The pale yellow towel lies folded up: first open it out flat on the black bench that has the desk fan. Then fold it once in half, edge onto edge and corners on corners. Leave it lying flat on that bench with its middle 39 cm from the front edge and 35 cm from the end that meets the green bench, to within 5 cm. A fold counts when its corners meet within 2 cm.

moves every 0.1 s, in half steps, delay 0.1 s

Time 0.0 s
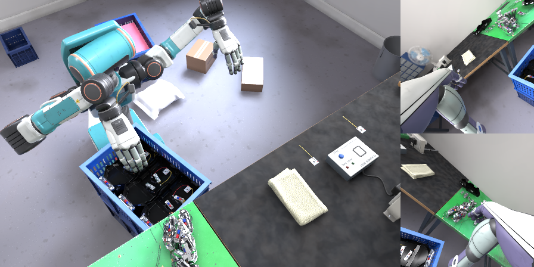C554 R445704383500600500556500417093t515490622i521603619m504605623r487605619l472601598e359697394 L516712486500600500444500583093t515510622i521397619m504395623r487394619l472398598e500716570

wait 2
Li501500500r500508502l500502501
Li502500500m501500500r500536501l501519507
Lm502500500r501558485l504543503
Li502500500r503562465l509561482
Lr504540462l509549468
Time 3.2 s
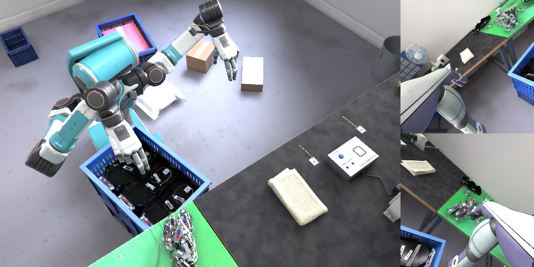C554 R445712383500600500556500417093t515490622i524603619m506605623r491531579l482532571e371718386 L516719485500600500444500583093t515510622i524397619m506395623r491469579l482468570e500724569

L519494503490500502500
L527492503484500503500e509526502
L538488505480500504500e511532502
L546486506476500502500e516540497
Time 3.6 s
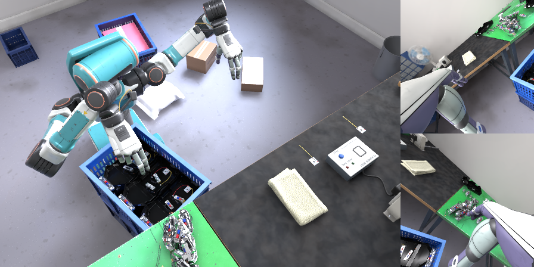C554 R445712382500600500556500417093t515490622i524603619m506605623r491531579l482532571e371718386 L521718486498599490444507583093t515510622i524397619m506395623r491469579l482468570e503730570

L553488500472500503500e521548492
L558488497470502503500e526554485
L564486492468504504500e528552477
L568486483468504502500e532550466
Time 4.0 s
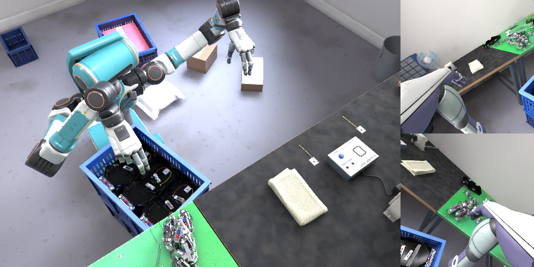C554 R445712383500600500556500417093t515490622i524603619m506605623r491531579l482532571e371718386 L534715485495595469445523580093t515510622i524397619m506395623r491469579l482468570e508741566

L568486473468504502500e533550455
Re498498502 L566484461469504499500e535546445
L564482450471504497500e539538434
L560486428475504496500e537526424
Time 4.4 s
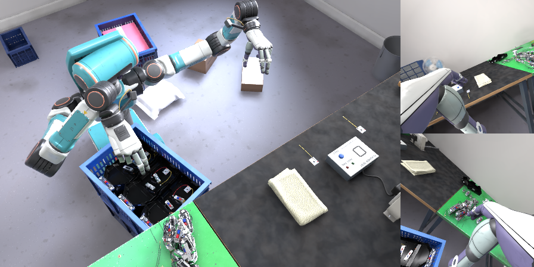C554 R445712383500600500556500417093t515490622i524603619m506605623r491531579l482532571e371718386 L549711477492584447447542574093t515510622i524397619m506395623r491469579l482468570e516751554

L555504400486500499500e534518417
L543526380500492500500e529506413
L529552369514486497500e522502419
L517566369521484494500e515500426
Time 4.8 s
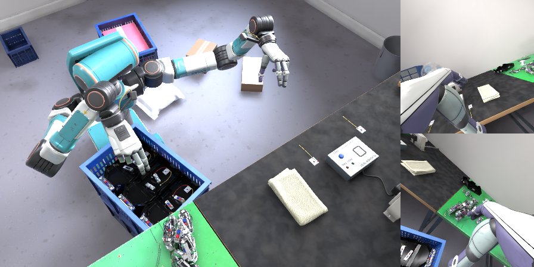C554 R445712383500600500556500417093t515490622i524603619m506605623r491531579l482532571e371718386 L560715453494581442446546571093t515510622i524397619m506395623r491469579l482468570e522753535

L504564377521484492500e510492435
L496554387518484489500e507492438
L490546398518486485500e505490436
L484538411515488483500e502490443
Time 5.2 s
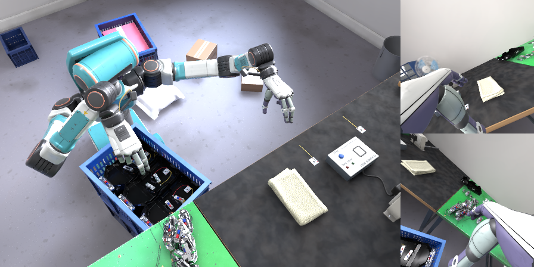C554 R445712382500600500556500417093t515490622i524603619m506605623r491531579l482532571e371718386 L561728426505590456441539571093t515510622i524397619m506395623r491469579l482468570e524751519

L482530426513490481500e500490453
L483524438509494482500e499490460
L482520448508496486500e497492472
L485516462506496489500e498492476
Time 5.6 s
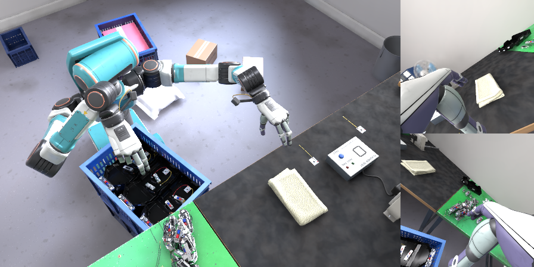C554 R445712382500600500556500417093t515490622i524603619m506605623r491531579l482532571e371718386 L558735411520592465442540571093t515510622i524397619m506395623r491469579l482468570e523749510

L487512474504496491500e499494482
L493508485
hold
hold
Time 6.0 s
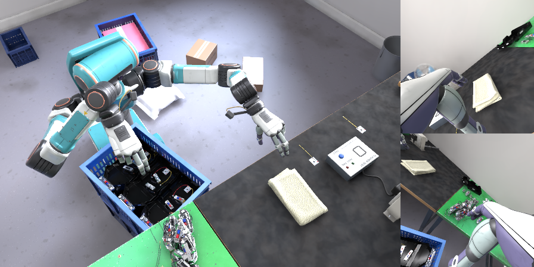C554 R445712382500600500556500417093t515490622i524603619m506605623r491531579l482532571e371718386 L556738405525591468442540571093t515510622i524397619m506395623r491469579l482468570e523748508

L498498502
hold
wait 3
L500496502
hold
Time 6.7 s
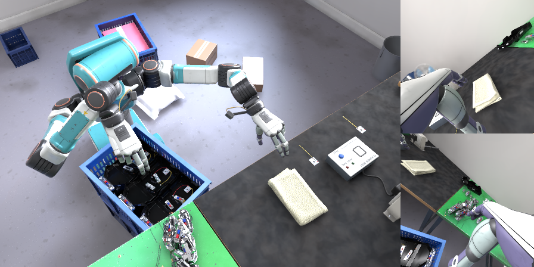C554 R445712382500600500556500417093t515490622i524603619m506605623r491531579l482532571e371718386 L556737406525591468442540571093t515510622i524397619m506395623r491469579l482468570e523748508

hold
hold
R496500501t500503500i500498501m500497500e486494501 L500502498t500497500i500502501m500503500
R490502500498498498500t500506500i500495502m500494500e475494498 L503506495502502500500t500494500i500505502m500506500
R481504497495496497500t500509500i500492502m500491500e466502494 L507510493t500491500i500508502m500509500
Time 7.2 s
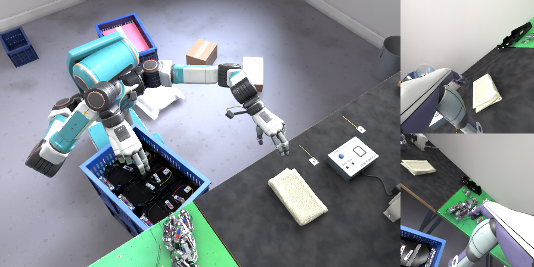C554 R444712383500600500556500417093t515492622i524602620m506604623r491531579l482532571e368717386 L556738405525592468442540571093t515508622i524398619m506396623r491469579l482468570e523748507

R477508494495494497500t500511500i500490503m500489500e460504493 L508514488t500489500i500510503m500511500
R474510493495494497500t500511500i500490502m500489500e452502494 L510516486500502500500t500489500i500510502m500511500
R474510493495494495500t500512500m500489500e447498498 L512516486502504502500t500488500m500511500
R473510495495494495500t500510500i500492501m500489500e447498500 L510514486t500490500i500508501m500511500
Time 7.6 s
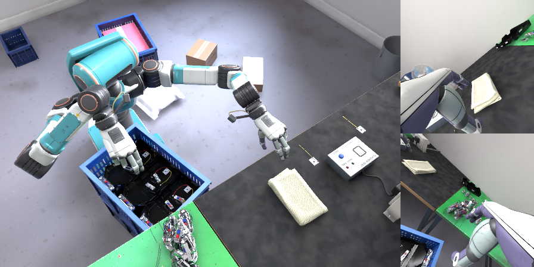C554 R440714381503600496559495420072t515504622i524591622m506591623r491531579l482532571e358717385 L558741403524592469444539573072t515496622i524409622m506409623r491469579l482468570e523749505

R471510495495494497500t500508500i500491500m500489500e451504499 L510516486502502500500t500492500i500509500m500511500
R473510495497492496500t500506500i500489500m500488500e453508498 L512518488502502500500t500494500i500511500m500512500
R472510493497492494500t500505500i500489500m500488500 L512516488502502502500t500495500i500511500m500505500
R472510493495494495500t500505500i500489500m500495500 L511516484t500495500i500505500m500505500
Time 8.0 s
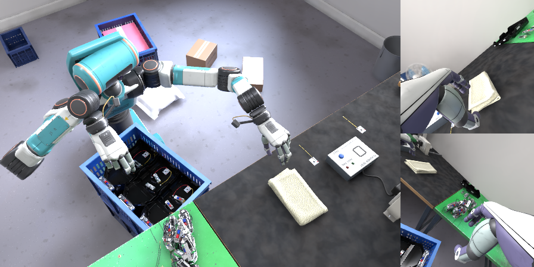C554 R434717379507600493563490423049t515514622i524580623m506577623r491531579l482532571e348719384 L561745400523593470445537574049t515486622i524420623m506423623r491469579l482468570e522750502

R472510493495494497500t500506500i500495500m500495500 L511518484500502502500t500494500i500505500
R473510495495494497500t500507500i500495500 L512518488502502502500t500500499m500503500
R473510495495494497500t500499500i500499500m500499500 L512516486502504500500t501485496i499511499m500511497r500501497l501500498
R472510493495494495500t501509497i499492499m500493498r500499497l501500499 L509516484t500502500i500501500m500501500r500500499l501500500
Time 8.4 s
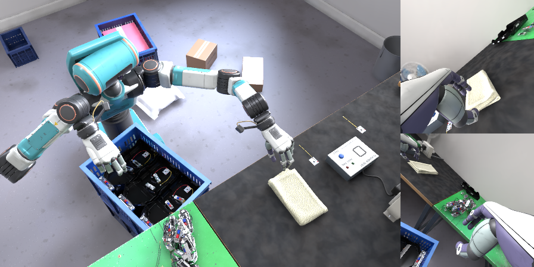C554 R428720378510599489567485427035t515521622i524571623m506570623r491531579l482532571e340724384 L563749396521593472445535576040t515481622i524427623m506427623r491469579l482468570e522751499

R473510495495492495500t500501500i500499500m501500500r500500499l501500500 L512518488500502502500t500500501l500500501
R468512494495492495500t500504500 L510520490t500500501i500498500m500498501
R466512492495492495500t500511498i500496500m500496499r500500498l500500499 L506524491t500499500i500498500m500498500
R466512492495492495500t499500500i500501500m500501500r500500499l500500501 L505528493502500500500
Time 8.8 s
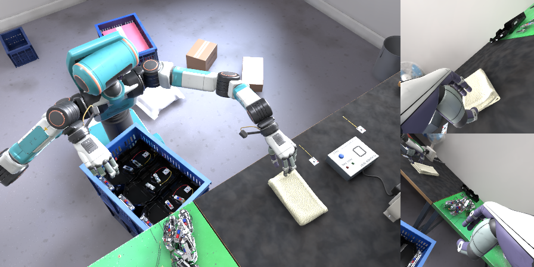C554 R421722376515598486570479432030t516524622i524569623m507569623r491531578l482532570e330730384 L566754393520594472446535577034t516478622i524428623m506429623r491469578l481468570e521753497

R468512494495492495500t499499500r500499500 L503528495
R477510494495494497500i500504500r500500501 L502520498
R483504497497496496500t500498501 L500512500
R492500499
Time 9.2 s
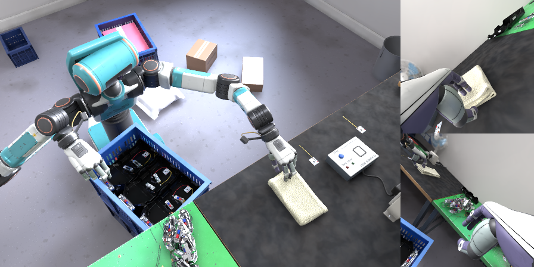C554 R415725374519597483573475436029t515525621i524570623m507570623r491531578l482532570e322734386 L566760392520594473447534577035t516477622i524427623m506427623r491469578l481468570e521755496

L500500502
L501498504
L498498502
L495498497
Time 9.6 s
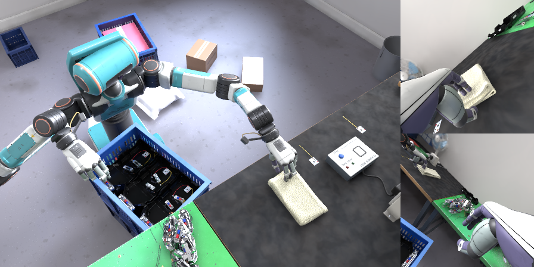C554 R415725375520597483573474437030t515525622i523570623m507570623r491531579l482532571e322734386 L567760393520594473446534577035t516478622i524427623m506427623r491469578l481468570e521755498

hold
L499502496
L500504500
L500506502
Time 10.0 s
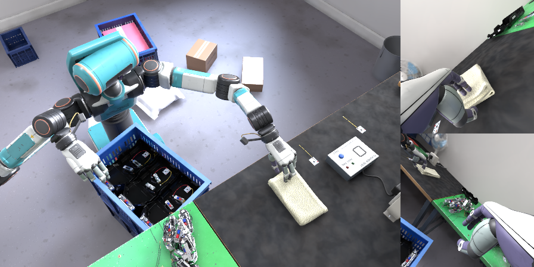C554 R414725374520597483573474436030t515525622i523570623m507570623r491531579l482532571e322734386 L566761392520594472447534578035t516478622i524427623m506427623r491469578l481468570e521756497

L503506506
R500500502 L501506504
L500508502
L500512502t499502501
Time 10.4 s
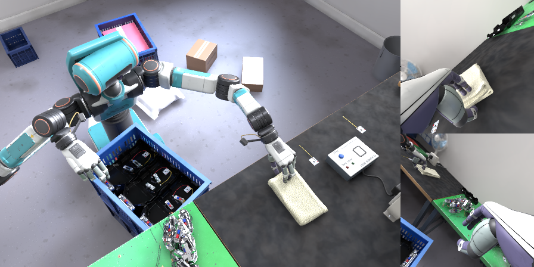C554 R415725374520597483573474436030t515525622i523570623m507570623r491531579l482532571e322735386 L566762392520594472447534577034t516476621i524427623m506427623r491469578l481468570e521756497

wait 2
Lt498505501
Lt497505502
R500498500 L502512500t497506502
Lt497507502
L504512499
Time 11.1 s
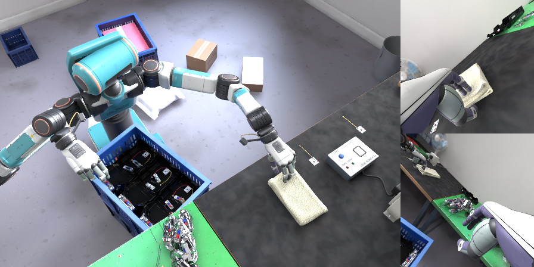C554 R414725374520597483573474436030t515525622i523570623m507570623r491531579l482532571e322735386 L566762392520594472447534577033t516475622i524427623m506427623r491469578l481468570e521756498

R502500500 Lt497508501
hold
L504512499502500502500t496508501
L506510497509500504500t496509501
L509508494516500509500t496509502
L513504492521500514500
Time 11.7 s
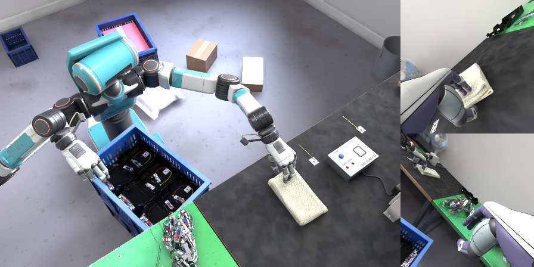C554 R415725374520597483573474436030t515525622i523570623m507570623r491531579l482532571e322735386 L566762392517596476446529579035t516477622i524427623m506427622r491469578l481468570e520754493

L511502492523500514500t498501501i500501500m500501500
L507502493518500511500t499498499i500499500m500499500
R500498500 L505500493511500506500t501490498i500502500m500502500r500500498l501500499
L505500493505500503500t502484496i499505500m500505499r500501496l502500497
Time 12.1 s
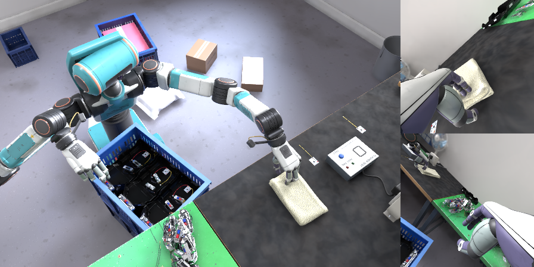C554 R415725374520597483573474436030t515525622i523570623m507570623r491531579l482532571e322735386 L568762390507599490444513582035t514479622i524428623m506429622r491469578l481468570e516747482

Lt501500500i500498500m500498501r500500499l501500499
L504502497t500501501i500499500m500500501r500500501l500499502
L503502495t499501501i500502500m500502501
L503502495i500507500m500507501
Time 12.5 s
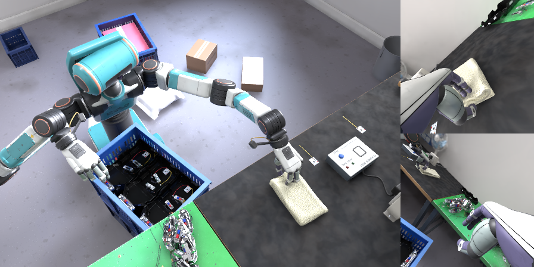C554 R415725374520597483573474436030t515525622i523570623m507570623r491531579l482532571e322734386 L569762390507599491444511582028t515474622i523431622m506432622r491469578l482468570e515746480

L503502495t500494500i500508500m501504501
L503502495t500492500i500508499m501503500
L501502496t500496500i500504500m500505500
L501502496t500496500i500503499
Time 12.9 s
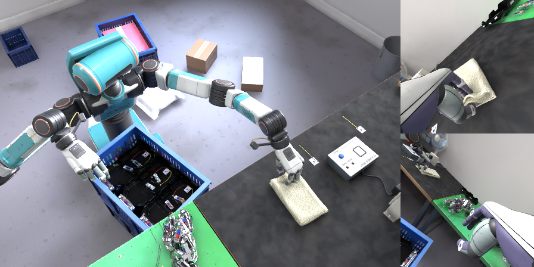C554 R415725374520597483573474436030t515525622i523570623m507570623r491531579l482532571e322734386 L570762388507599491443511582014t515467622i524438623m506437622r491469578l481467571e514746479

L501502496t500496500i500502500m500504501
L501502496i500502500m500505500
Lt500496500i500501500m500505500
L500504498t500495500i500501500m500506500
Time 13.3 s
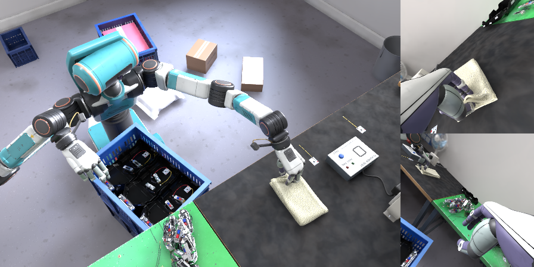C554 R415725374520597483573474436030t515525622i523570623m507570623r491531579l482532571e322734386 L570761388507599491443511582008t515465622i523441622m506442623r491469578l481467571e513745477

Li500504499m500506499
Lt500494499m500502499
Lt500492499i500504499
Lt500497499i500504499
hold
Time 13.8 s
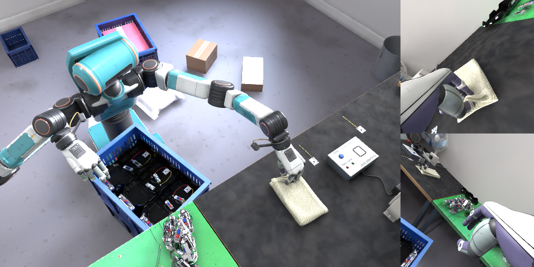C554 R415725374520597483573474436030t515525622i523570623m507570623r491531579l482532571e322735386 L570761388507599491443512582005t515463623i524444622m506442624r491469578l481467571e513745477

Li500505498
Li500505498
hold
Li499499501
Li499495502
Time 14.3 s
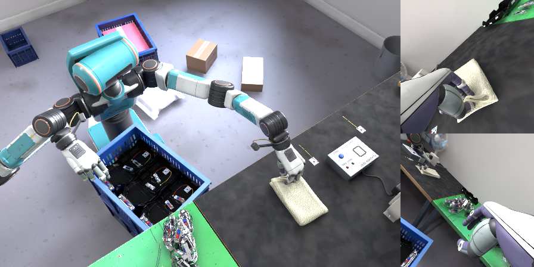C554 R415725374520597483573474436030t515525622i523570623m507570623r491531579l482532571e322734386 L570761388507599491443512582005t515464623i525445621m506443623r491469578l481467571e513745477

hold
Li499500500
Li500504499
hold
Li500504499
L498502500498500500500i500505498
L496500503498500498500i499506498
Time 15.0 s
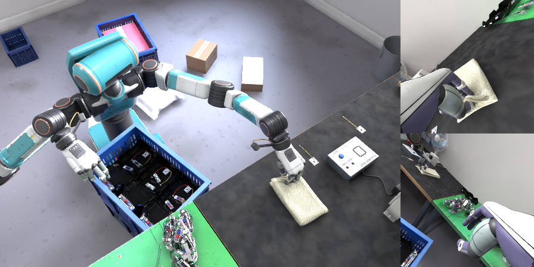C554 R415725374520597483573474436030t515525622i523570623m507570623r491531579l482532571e322734386 L570761388507599491443512582005t515464623i524445621m506443623r491469578l481467571e514745478

L496498503498500498500
L496498503496500499500
L496498503
L498498502498500498500
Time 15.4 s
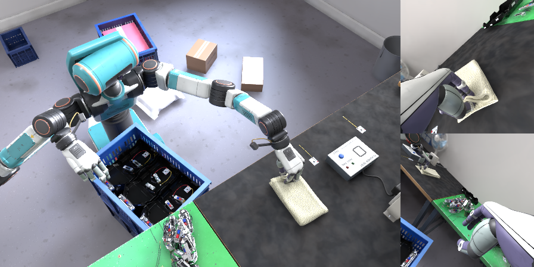C554 R415725374520597483573474436030t515525622i523570623m507570623r491531579l482532571e322735386 L570761388508599488444515581005t515464623i525446621m506443624r491469578l481467571e515747480

hold
Li499505499
hold
Lt500495498i499503499
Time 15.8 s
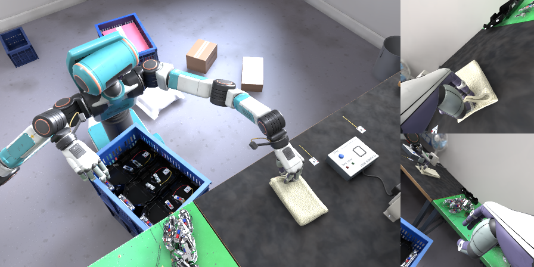C554 R415725374520597483573474436030t515525622i523570623m507570623r491531579l482532571e322734386 L570761388509599487444516581005t515464623i525447621m506443624r491469578l481467571e515747481

Lt501486495i498505498m500507497r500501497l501501499
Lt502478491i497508497m499511495r500501496l502501496
L496500503500498500500t503475489i496511496m499512494r500501496
L491500504498496500500r500501496l502500496
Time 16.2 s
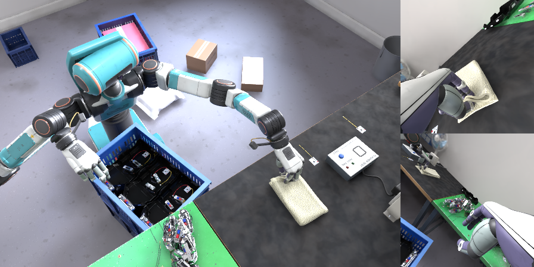C554 R415725374520597483573474436030t515525622i523570623m507570623r491531579l482532571e322734386 L569761388509599487443516581002t515462623i524446621m506444623r491469576l482469567e516747481

L481502508496492499500r500501496l502501496
L463504511495486497500r500501496l501501496
L452504513495482497500r500501496l501501496
L443502512497480496500r500501496l501501496
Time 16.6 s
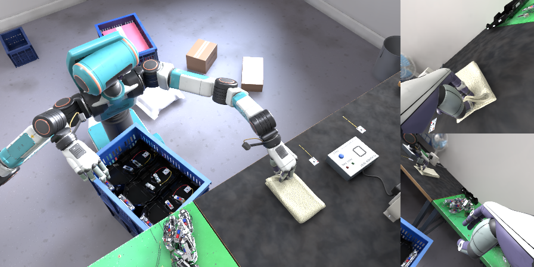C554 R415725374520597483573474436030t515525622i523570623m507570623r491531579l482532571e322734386 L562761390513598485436520574002t514462622i523447621m507444623r492471572l483470562e519751488

L441504513500478498500r500501496l501500497e508504521
L442502506498478502500r500501496l500500497
L443500502497476505500r500501496
L442500494495474505500r500500496
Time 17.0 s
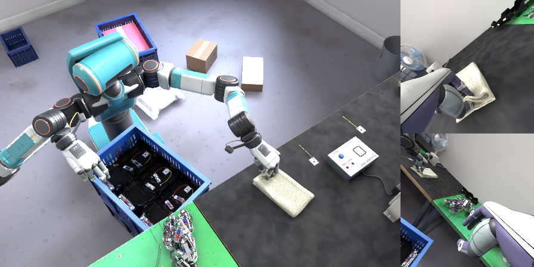C554 R415725374520597483573474436030t515525622i523570623m507570623r491531579l482532571e322735386 L550761392515598485424521561002t513462622i523447621m507444623r492472568l483470558e520752491

L441500488491474506500l500499499
L442502484489472508500r500500497
L443500480489472508500r500500497
L443500476491472506500
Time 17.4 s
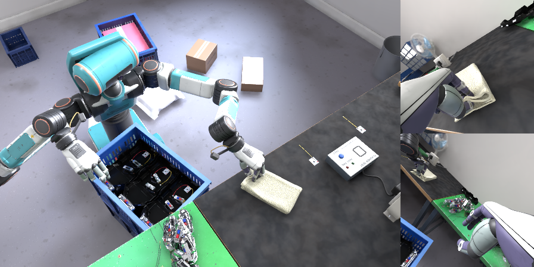C554 R415725374520597483573474436030t515525622i523570623m507570623r491531579l482532571e322735386 L537761389514597481412521542001t512462622i523447621m507444623r492472565l483469557e517753484

L445502476491472506500r500499498e480496457
L448502473489474504500e478494455
L448500469489474504500
R498500500 L447502467489474504500
